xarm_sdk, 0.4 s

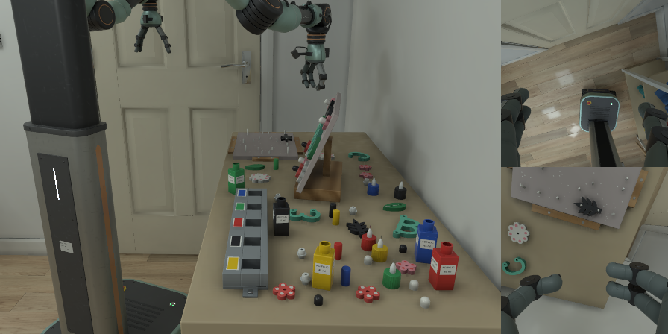R 469 -523 182, 0 0 -100, 77 64 0, 46, tips 0 -32 130, 12 30 130, -12 31 131. L 579 187 287, 0 0 -100, 0 -100 0, 126, tips 0 75 145, 12 -74 147, -12 -74 147. Base. Camera -954 -895 420, 87 37 -33, 39 -92 0
right.set_servo_cartesian([469.1, -522.7, 182.1, 179.9, 0.3, 130.0])
right.set_gripper_position(310)
right.move_thumb(0.0, -32.4, 129.6)
right.move_index(11.5, 30.5, 130.3)
right.move_middle(-11.5, 30.8, 130.5)
left.set_servo_cartesian([579.0, 187.3, 286.8, -179.9, 0.1, 0.0])
left.set_gripper_position(850)
left.move_thumb(0.0, 75.1, 145.4)
left.move_index(11.5, -74.1, 146.5)
left.move_middle(-11.5, -74.1, 146.5)
base.move(0.0, 0.0, 0.0)

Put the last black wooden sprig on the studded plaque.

right.set_servo_cartesian([473.5, -548.4, 215.9, 180.1, 0.2, 117.6])
right.move_thumb(0.0, -32.3, 129.6)
right.move_index(11.5, 30.3, 130.3)
right.move_middle(-11.5, 30.2, 130.5)
left.set_servo_cartesian([579.1, 187.5, 286.6, -180.0, 0.1, 0.0])
base.move(-0.1, 0.0, 0.0)
